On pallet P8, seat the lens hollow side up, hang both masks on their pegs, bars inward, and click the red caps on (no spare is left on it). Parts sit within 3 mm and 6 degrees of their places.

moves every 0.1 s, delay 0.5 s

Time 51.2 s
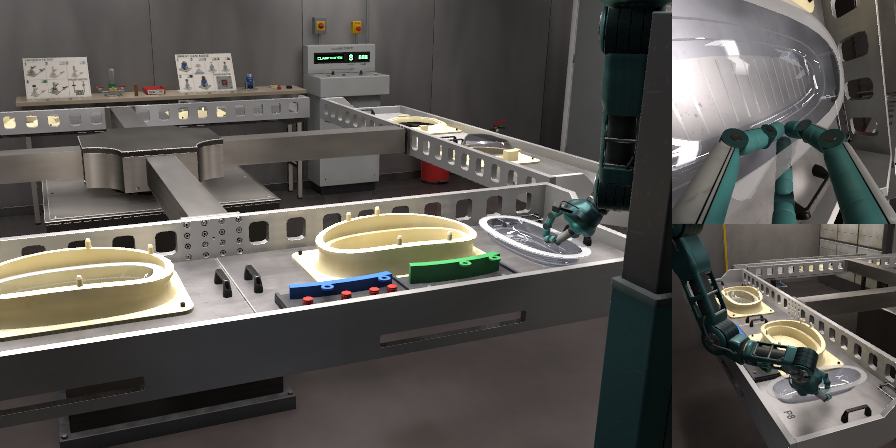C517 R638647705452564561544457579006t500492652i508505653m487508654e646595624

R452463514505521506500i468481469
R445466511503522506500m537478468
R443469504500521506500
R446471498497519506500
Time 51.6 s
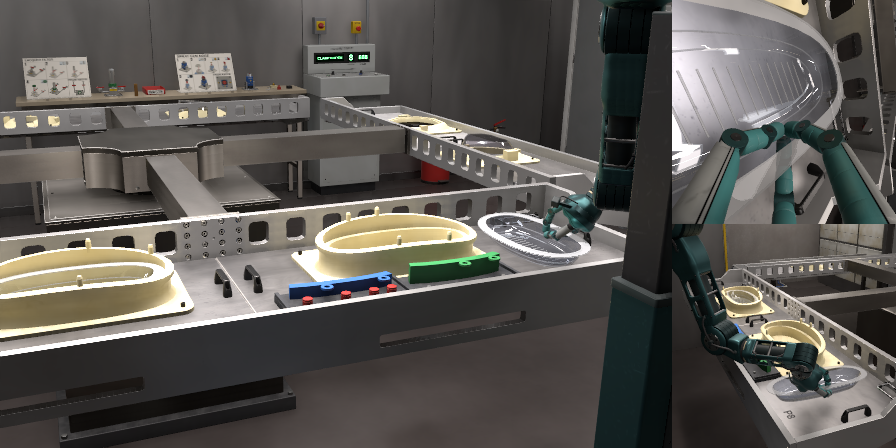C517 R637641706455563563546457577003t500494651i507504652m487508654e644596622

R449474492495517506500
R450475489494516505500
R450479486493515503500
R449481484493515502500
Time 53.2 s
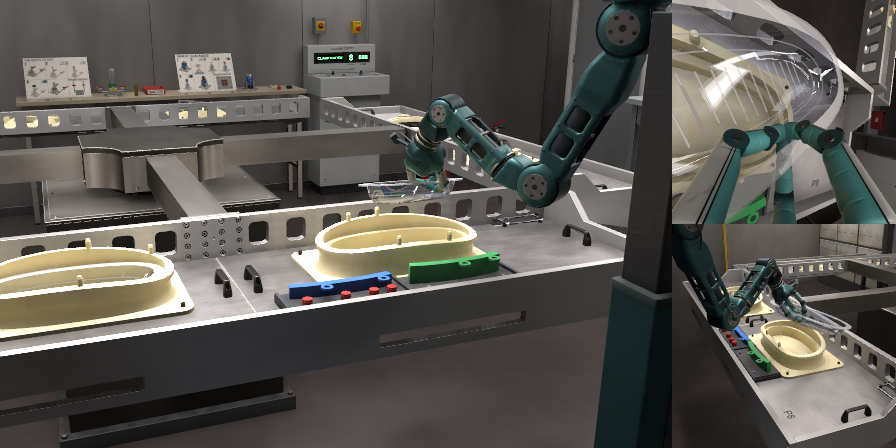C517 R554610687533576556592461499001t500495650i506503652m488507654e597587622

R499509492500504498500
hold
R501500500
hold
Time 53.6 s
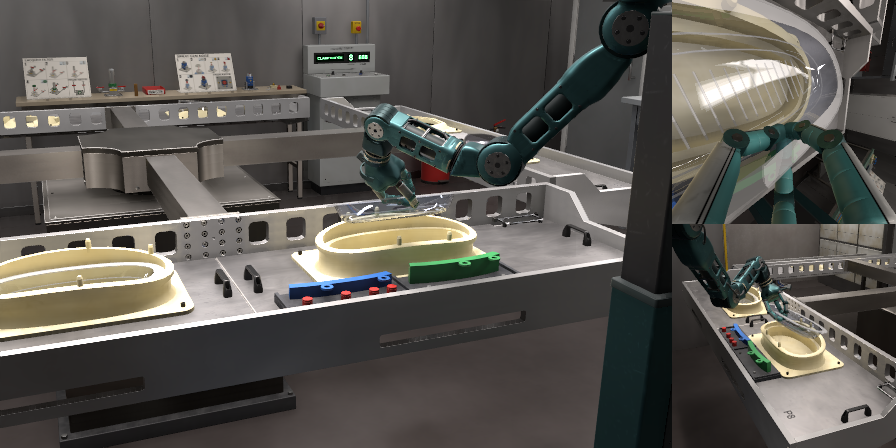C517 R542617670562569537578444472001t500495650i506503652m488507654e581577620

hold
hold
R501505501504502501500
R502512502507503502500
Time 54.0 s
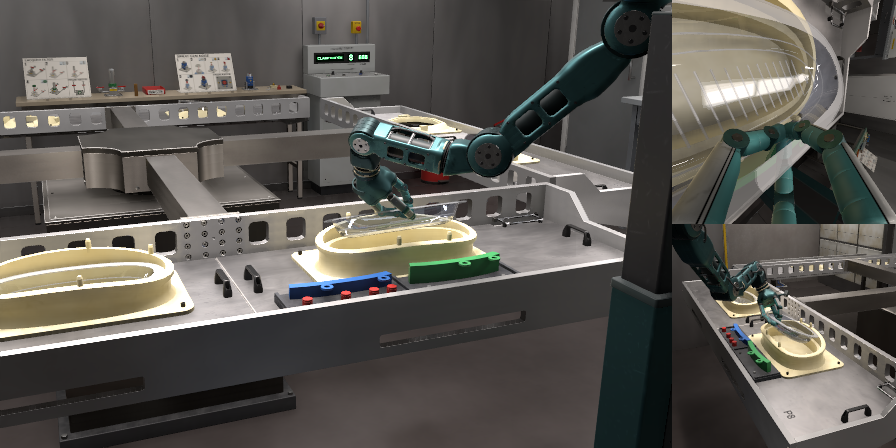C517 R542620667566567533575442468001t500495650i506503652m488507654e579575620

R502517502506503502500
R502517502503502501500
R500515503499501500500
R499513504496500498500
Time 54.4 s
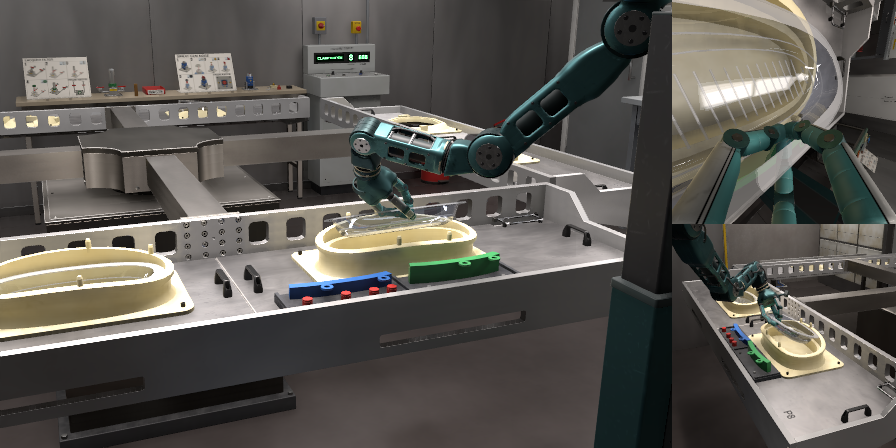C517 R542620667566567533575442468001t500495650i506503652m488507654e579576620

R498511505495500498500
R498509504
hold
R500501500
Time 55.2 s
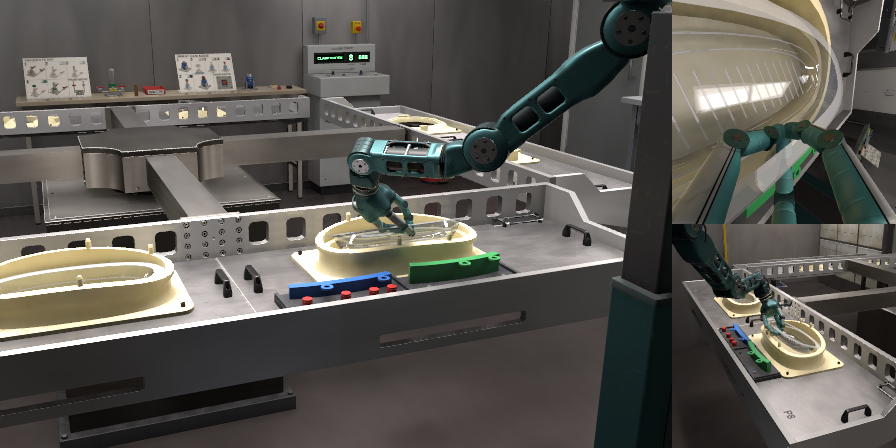C517 R542632670568566531573441464001t500495650i506503652m488507653e577572622

hold
R500498500i508505500m492504499
R500499500i510506501m492505498
Ri505503501m491505499
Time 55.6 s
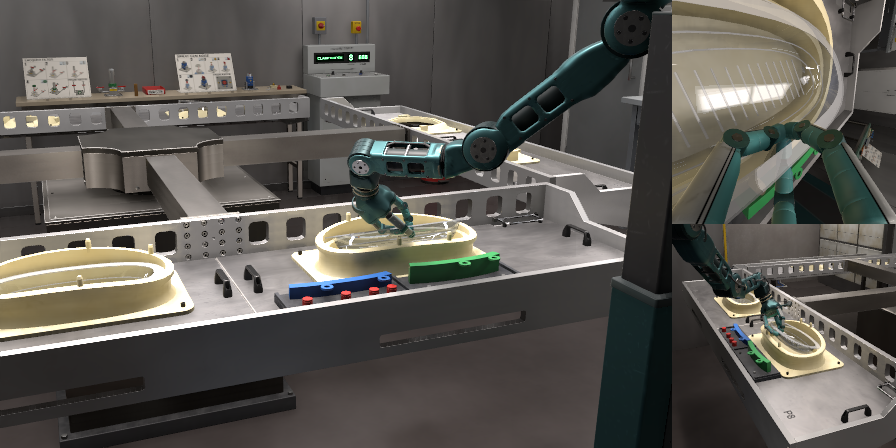C517 R542632670568566531573442464001t500495650i506503652m488507654e577572622

Ri502501501m488507500
Ri499499501m483510503
Rm482510502
Rm482511501
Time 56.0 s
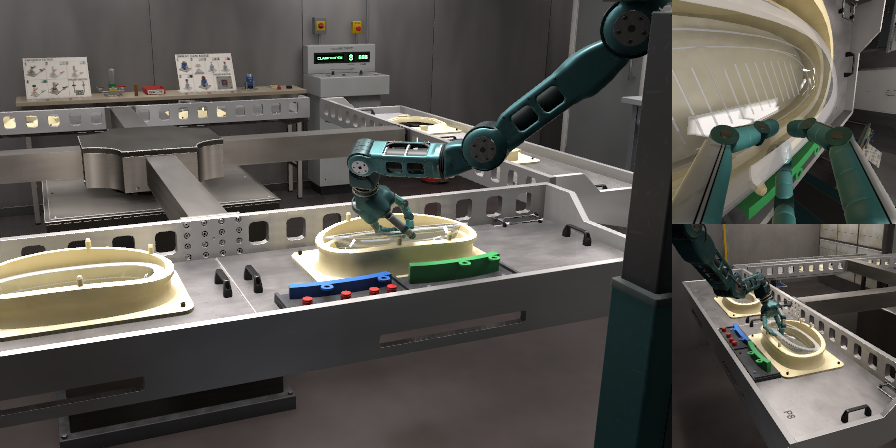C517 R542632670568566531573442464020t500483652i513508651m480511652e577572622

Rm483510500
Rm488507501
R500499499t500489500i509505500m521488499
R497489497499499502500t500483500i514508500m521488498
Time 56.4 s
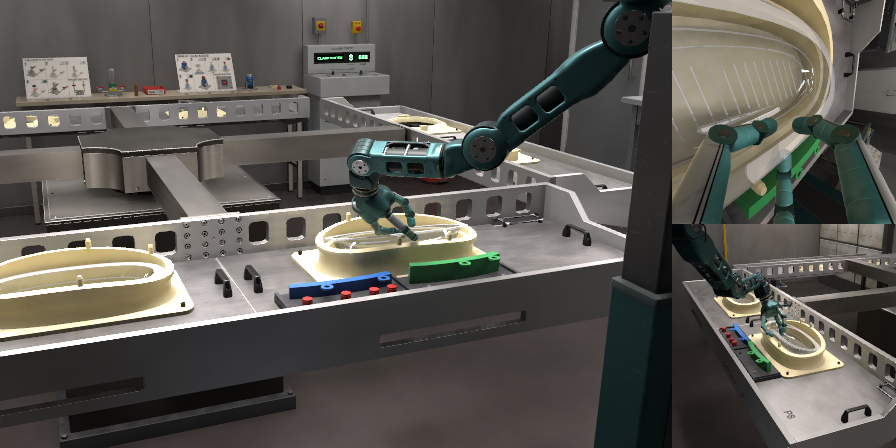C517 R542632670568566531573442464035t500482652i517510652m465520653e577572622

R493480492497498504500t500479500i518510500m514492498
R479483478493496512500t500481500i518510500m496502498
R466492463490494520500t500482500i518510500m487507500
R458498454488492526500t500486500i514508500m488507500
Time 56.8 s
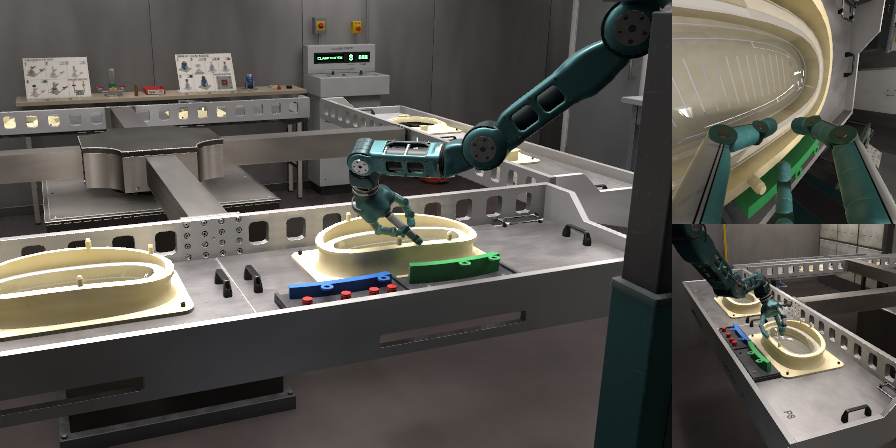C517 R542632670568566531573442464048t500482652i516509653m448530654e577572622

R457501452487491528500t500491500
R459508451486491527500
R462515449484491525500
R467520448481492520500
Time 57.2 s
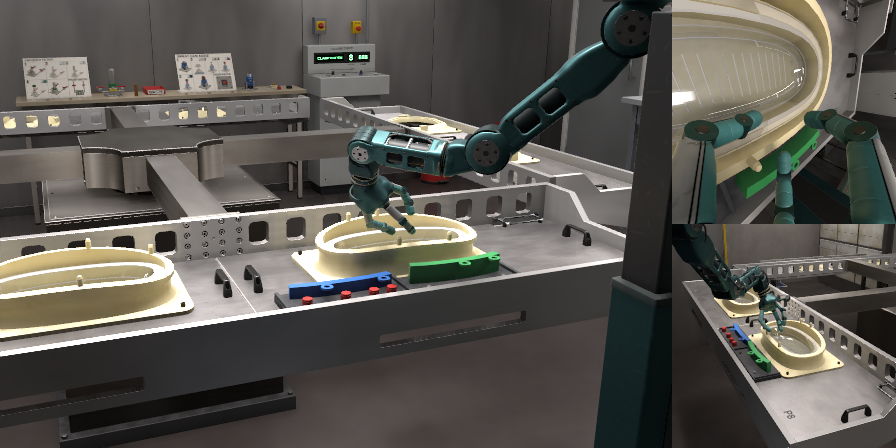C517 R536626664558576529581449471066t500458653i535520653m464521653e579576619

R471521451481492516500
R480523465486494510500
R489523480491497506500
R496516492
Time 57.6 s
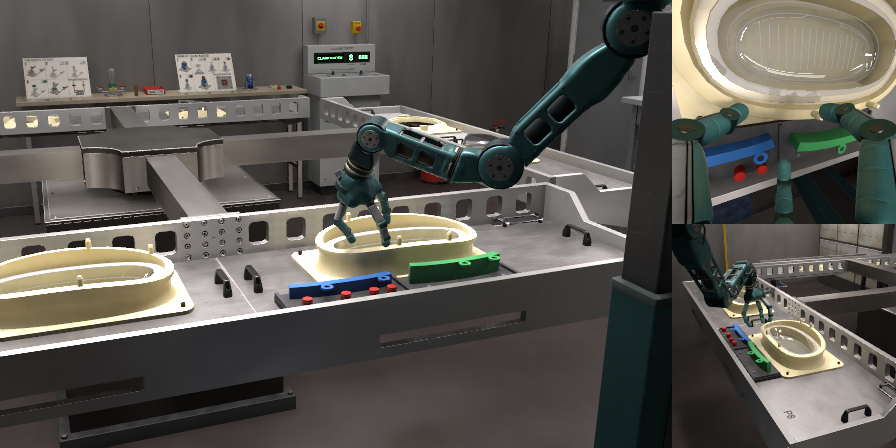C517 R516629641518597517598483491089t500447653i546527653m454526653e585582613

hold
hold
hold
R500507501
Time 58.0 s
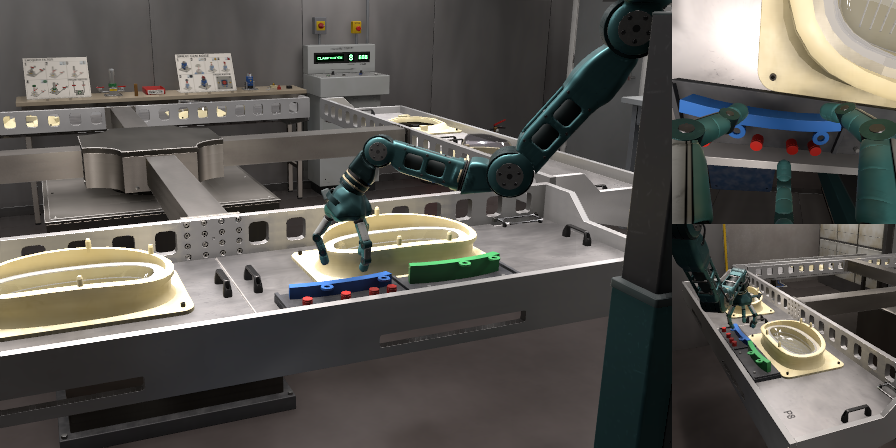C517 R506637626503600499600497501090t500447653i546527653m454526653e587583612

R499514501500499499500
R500515500
R500511500500500500500
R500506500
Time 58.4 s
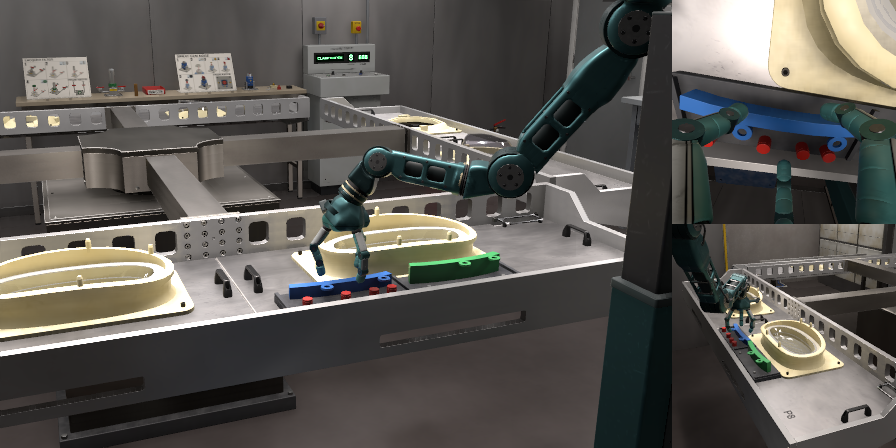C517 R506640625501600497600499502090t500447653i546527653m454526653e587584612

R500502500
hold
hold
Rt500509500i486492500m514492500
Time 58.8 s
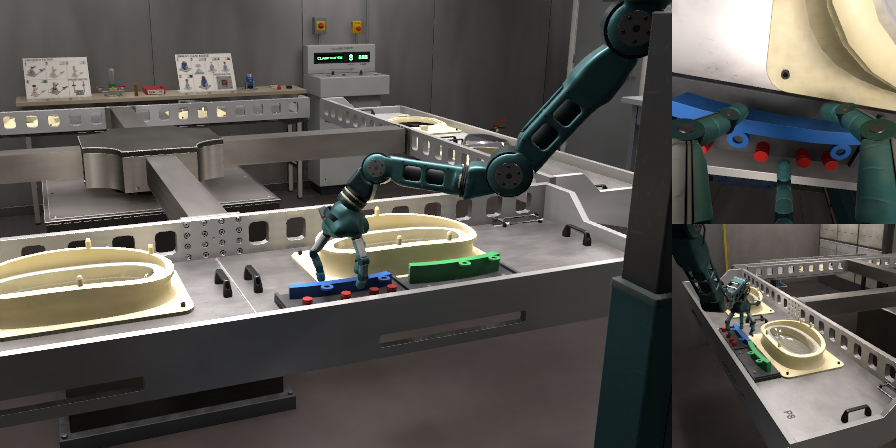C517 R506644625502600497600498502090t500447653i546527653m454526653e586583612

Ri487493501m508496503
Ri488493501m508496503
Ri488493500m508495503
Rt500503500i488493499m511494501
Rt500504500i488493499m512493500
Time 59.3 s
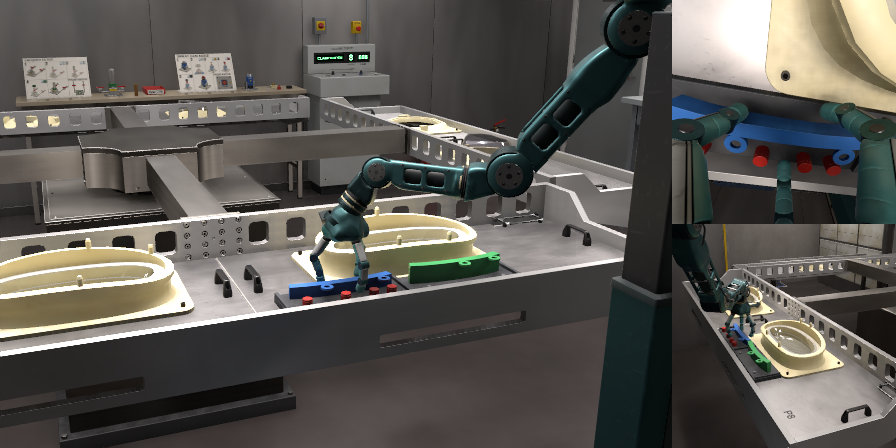C517 R506645625502600497600498502089t500447653i546527653m454526653e586583612

Rt500504499m513492498
Rm513492498
Rt500500499m513493497
Rt500498500m511494498
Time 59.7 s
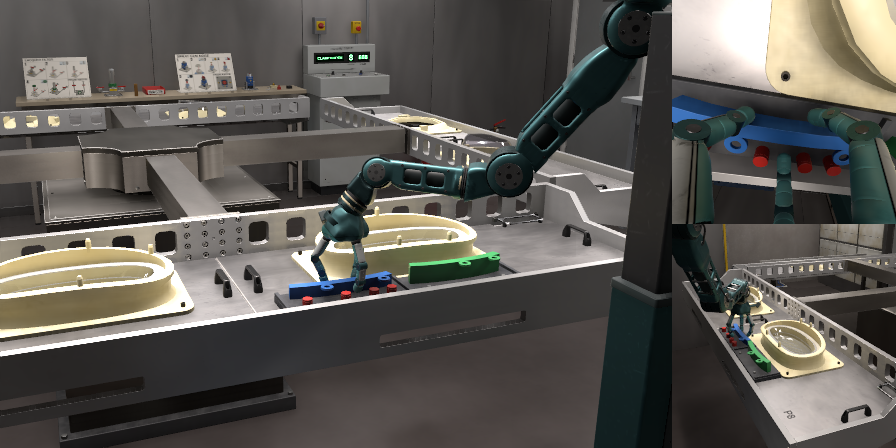C517 R506645625502600497600498502063t500455653i530518654m466520656e586583612

Rt500495500m510494497
Rt500494501m513492496
R500498501t500494501m513493495
R501489502t500497502i498499499
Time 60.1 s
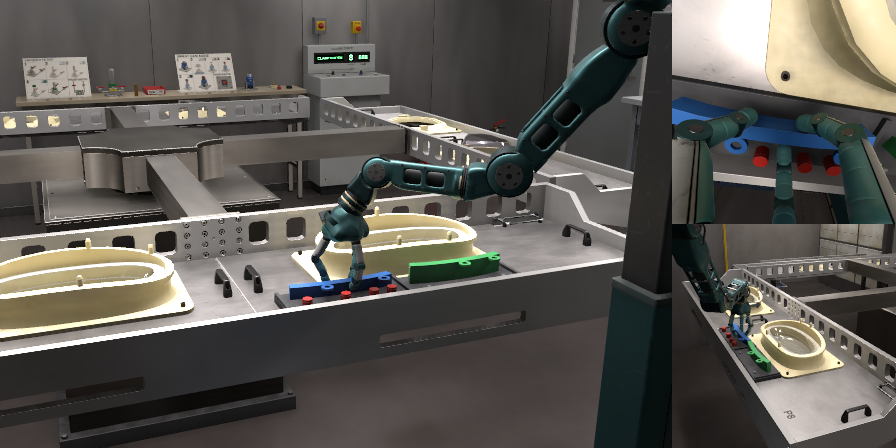C517 R506645625502600497600498502042t500458652i521512653m481511655e586583612

R504478505500500501500t500501501i497498498
R512466514501501504500t500505500i495497497
R524461524502502506500
R535460532503503507500
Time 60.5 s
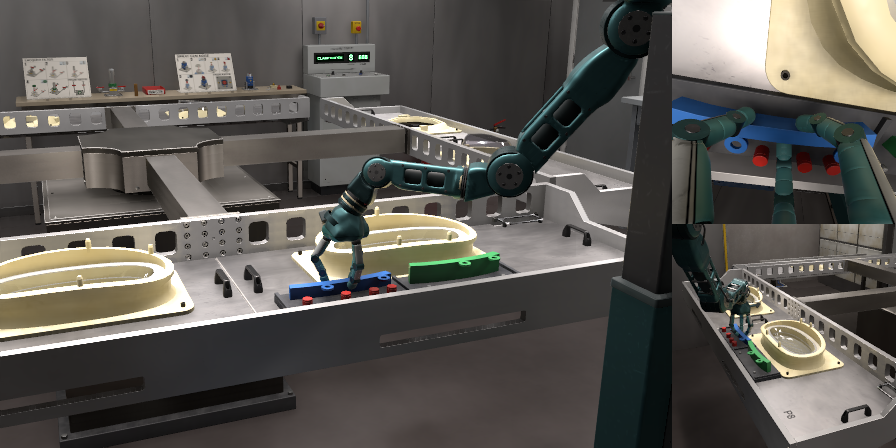C517 R506645625502600497600498502043t500453652i521512653m485509655e586583612

R541463537503503507500
R543469540503502505500
R542475543503502502500
R540485548503501499500
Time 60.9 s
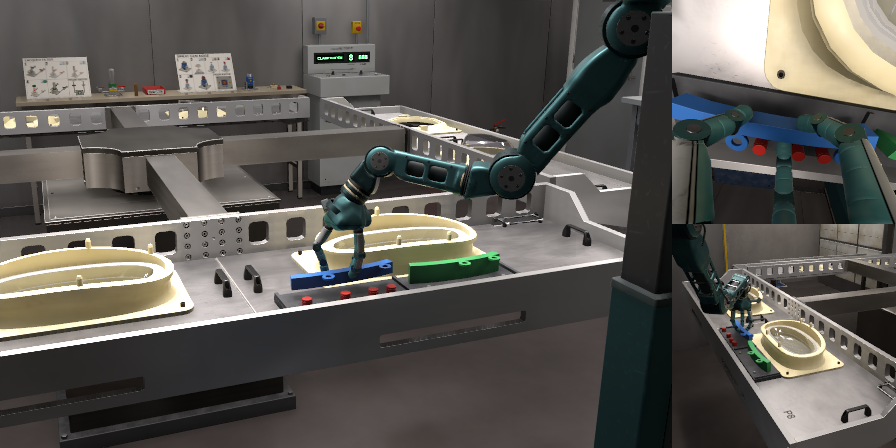C517 R509636629498600498600502501043t500453654i521512652m485509655e592587613

R537495552501500496500
R537506549498498493500
R535513539495497491500
R525520523495497492500
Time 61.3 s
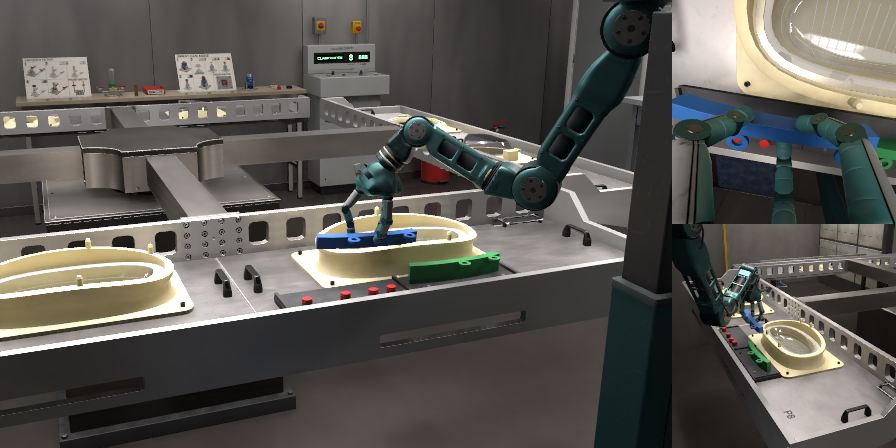C517 R525621644489599502599511498042t500454653i521512652m485509655e604592616

R513521508497498495500
R505514500
R502505498
hold
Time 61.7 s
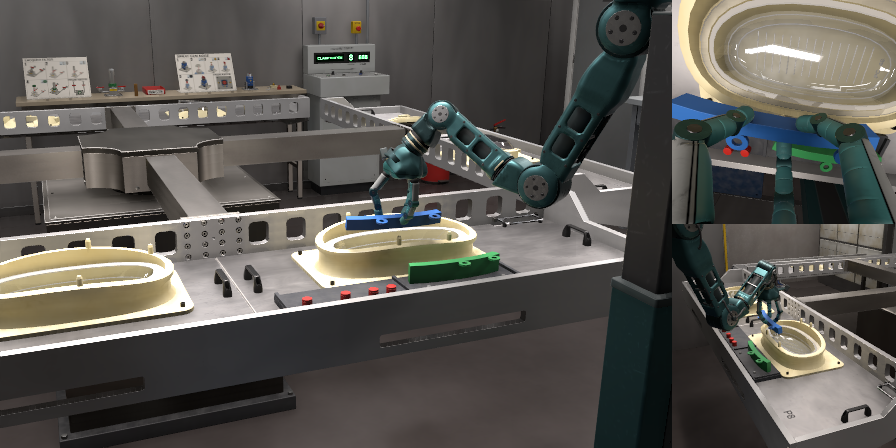C517 R543622665497600500600503500042t500454653i521512652m485509655e608591624

hold
R501500500498501502500
R501502500496501503500
R501505500497501503500
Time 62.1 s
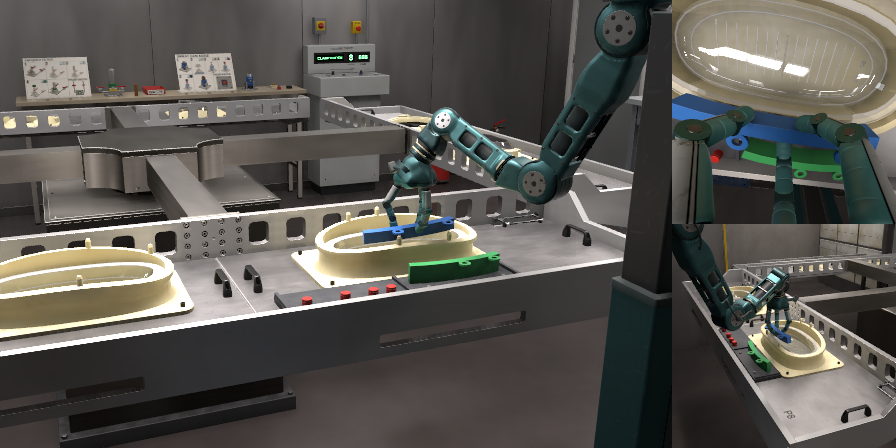C517 R547628667501600498600499501042t500454653i521512652m485509655e609591625

R501507500
R501509499
R500509499
hold
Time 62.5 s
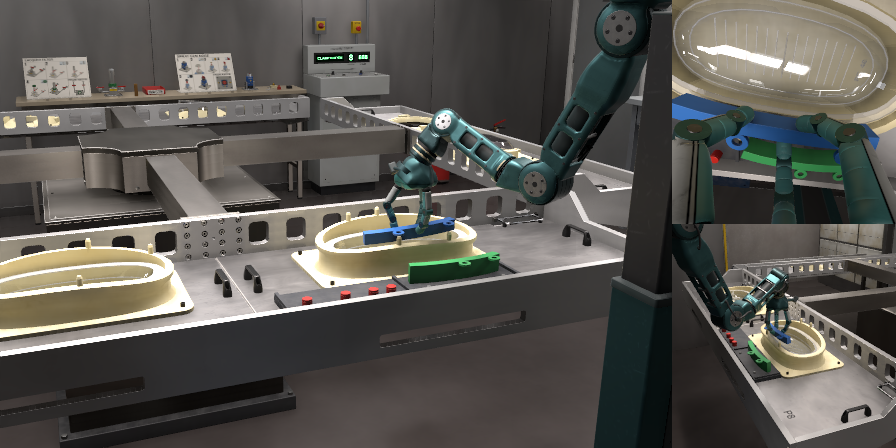C517 R547628667499600496600501501042t500454653i521512652m485509655e609591625

hold
R500500500
hold
Rt500489500i504503500m494504500
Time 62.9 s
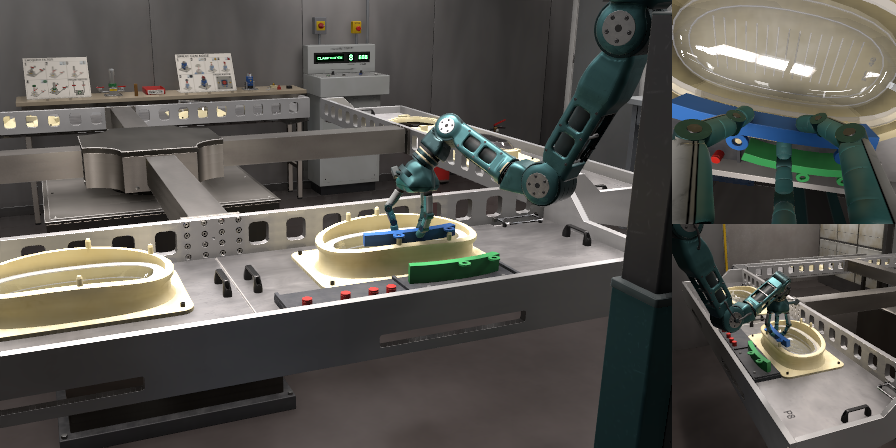C517 R547631666498600494600502500042t500454653i521512652m485509655e611592624

Rt500480499i507504500m491505500
Rt500474497i510506500m492505499
Rt500491499i506503500m493504500
Rt500506500i500500501m499501499
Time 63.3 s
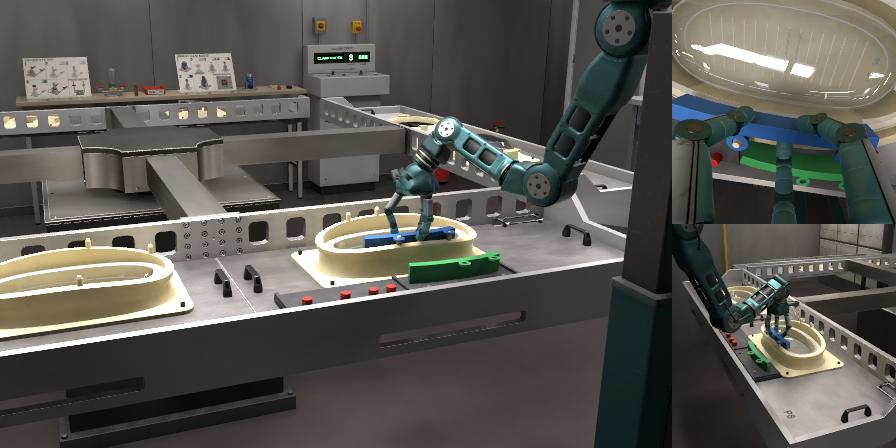C517 R547632666497600494600503500042t500454653i521512652m485509655e611592624

Rt500513501i496498500
Rt500510500m502499498
Rt500506500
Ri499499500
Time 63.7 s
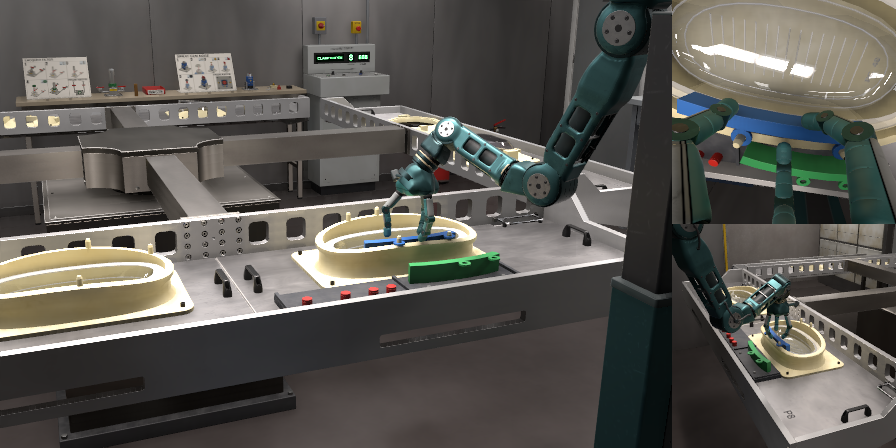C517 R547632666497600494600503500069t500431652i529517652m477513655e611592624

hold
hold
R501489498500498501500t500506500i508505500m488507500
R504480493501495502500t500511500
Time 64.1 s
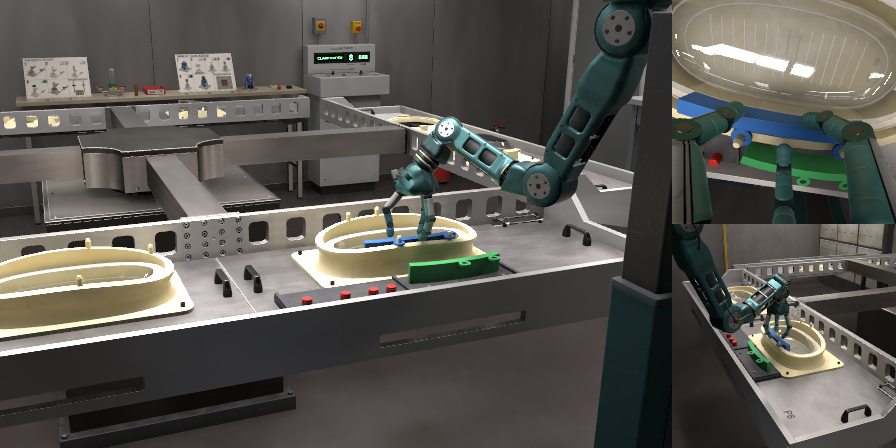C517 R547632666497600494600503500057t500445652i526515652m478513653e611592624

R513483480505488504500t500512500
R523494465508480506500t500500499i501501500m498501499
R531501452510474507500t500502499i492495498m508496497
R536504447509472505500t500504500i501501500m499501500
R539506446507470501500t500509500i495497499m505497499
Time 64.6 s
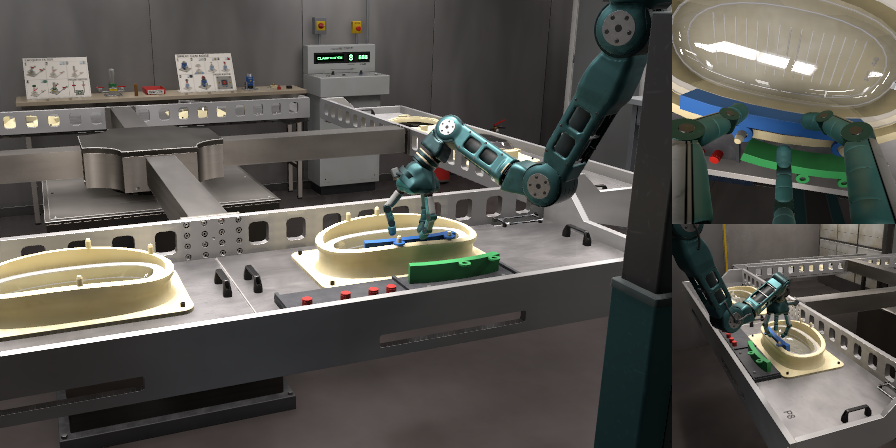C517 R547628665496600495600504503062t500451653i531518652m471517653e611592624

R539508448506470498500t500514497i489494496m511494496
R538509451504471495500t500501501i504502501m496502501
R536509456502473493500t500497501
R528508466500479493500
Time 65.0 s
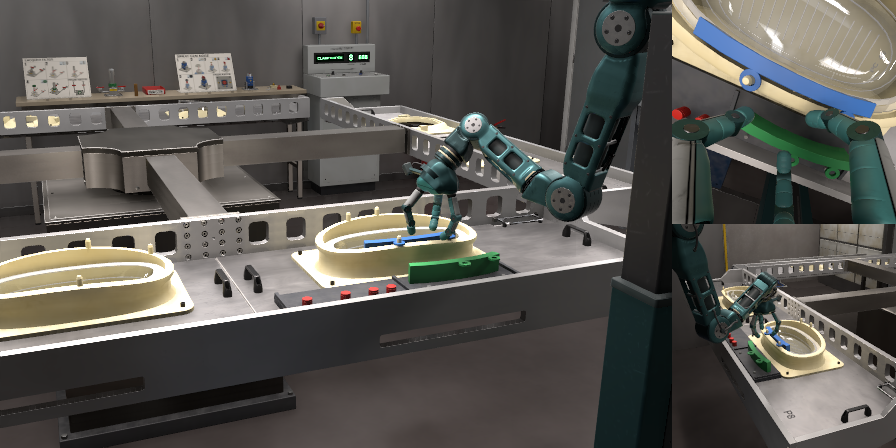C517 R558627649488599505593510536057t500456652i529517651m472516651e625598610

R519507477499486494500
R510505489499493496500
hold
hold
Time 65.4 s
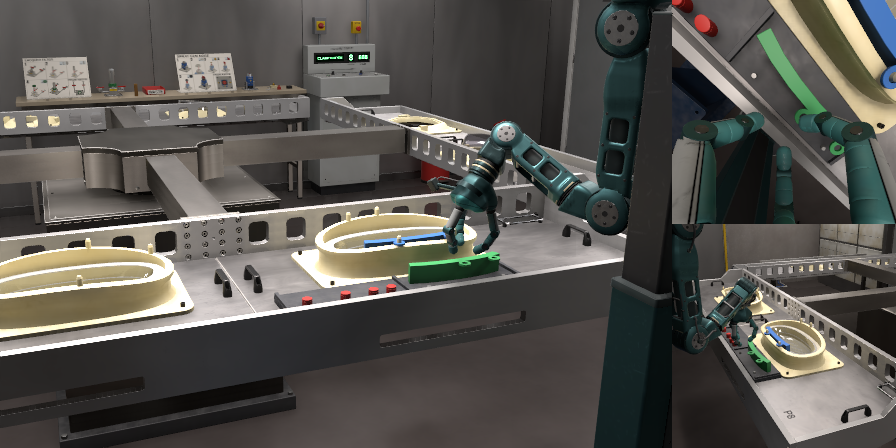C517 R574630629490599508572502570053t500463652i529517652m471517652e638599597

hold
B501500500
B510500500
B525500500
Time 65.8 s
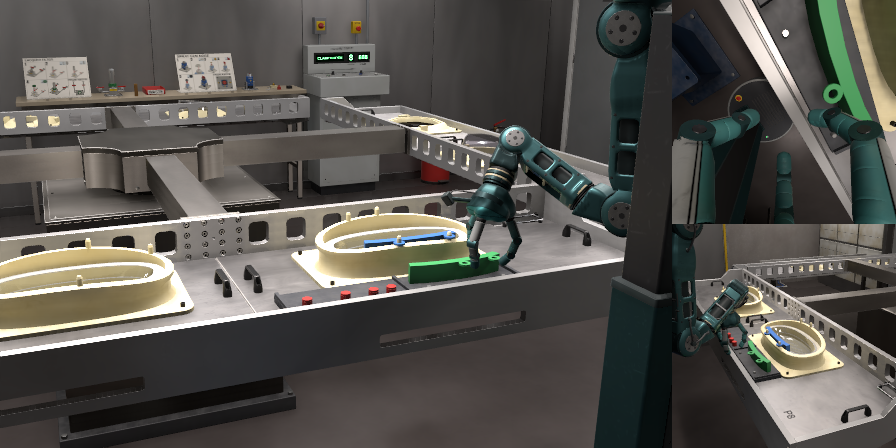C517 R579632622494600506562498579062t500461652i534520653m466519653e641599595

B541500498
B549499495
B549499495
B540499497
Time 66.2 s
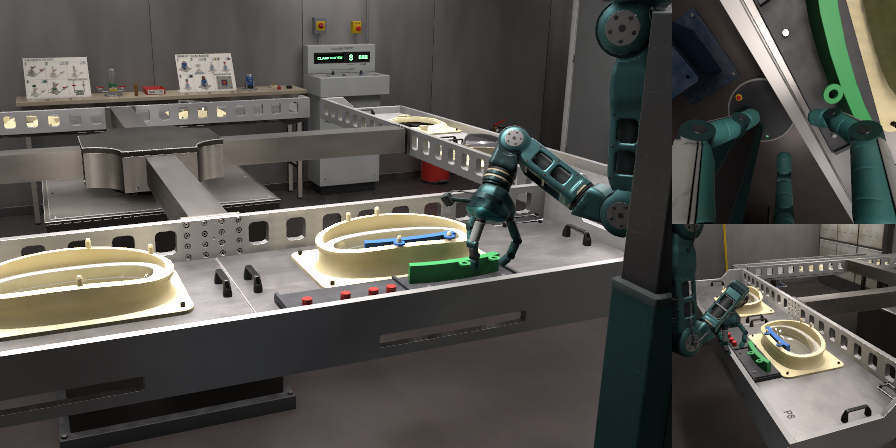C517 R579632623495600506562498579062t500461652i534520653m466519653e641599596

B525499499
hold
hold
hold
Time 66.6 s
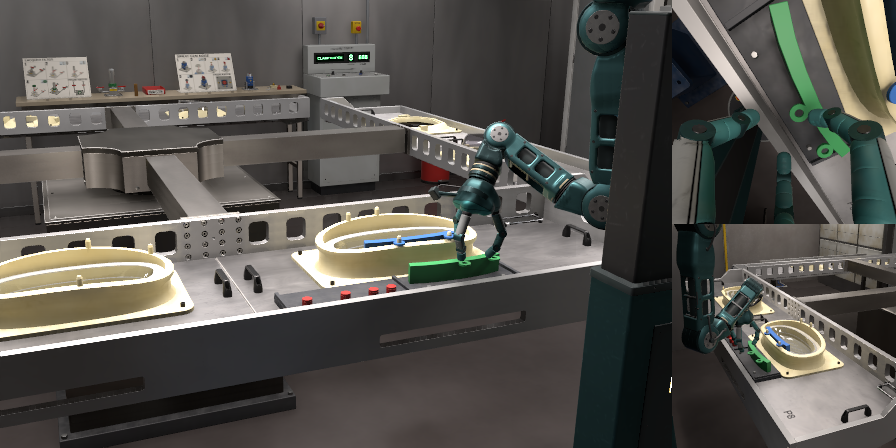C517 R571632641495600506562499579062t500461652i534520653m466519653e634599613

hold
hold
hold
hold
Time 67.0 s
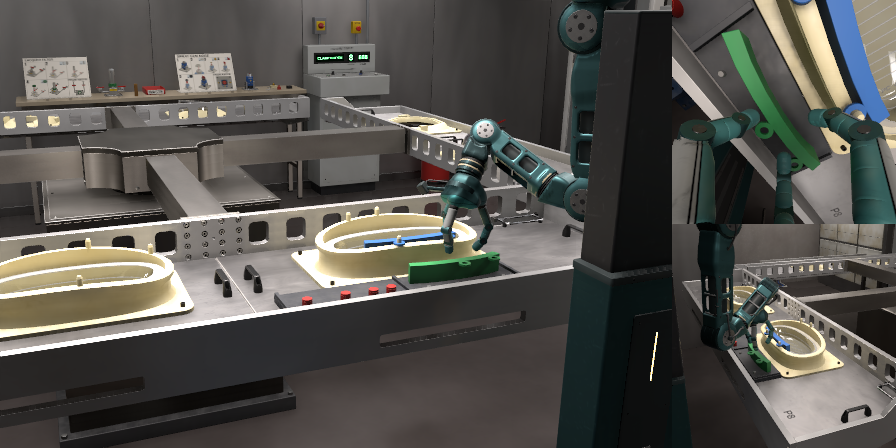C517 R570632646495600506562499578062t500461652i534520653m466519653e632599619

hold
hold
hold
R500508501499500498500 B500500500
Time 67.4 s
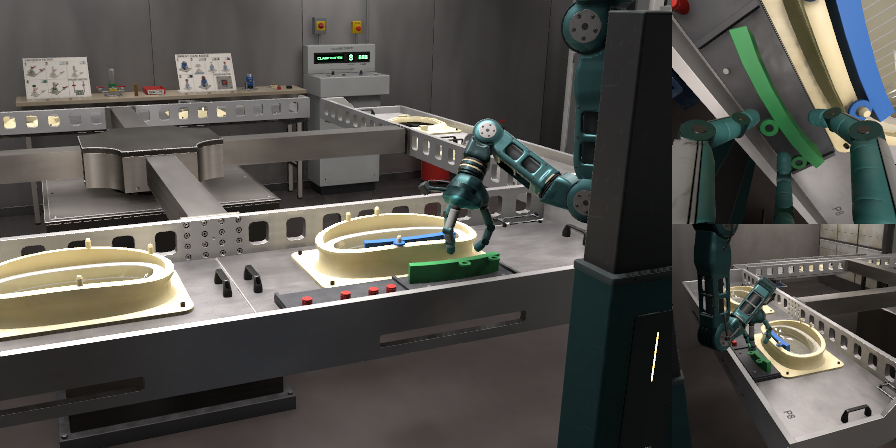C517 R570632646495600506562499578062t500461652i534520653m466519653e632599618

R500515501498501497500
R500519500498501497500
R501517498
R501515498499500499500
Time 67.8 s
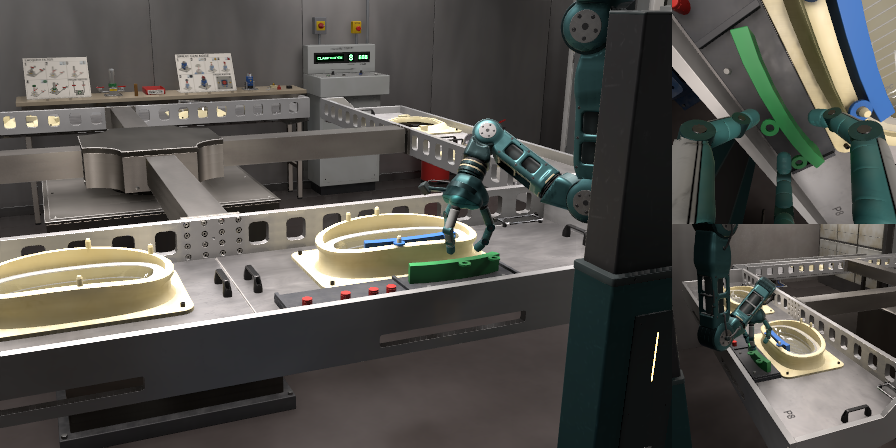C517 R570632645495600506562499579062t500461652i534520653m466519653e632599619

R501511499
R500506501
hold
hold
